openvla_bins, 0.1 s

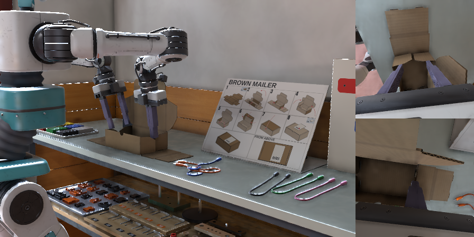R -86 59 1660, 9 96 25, 70 12 -71, 0. L -233 20 1800, 26 96 3, 67 -21 71, 71. Base. Camera 393, 0 -99 -16

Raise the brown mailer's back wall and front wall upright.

129 123 127 128 128 128 0 128 129 128 123 127 132 144 128 128 128
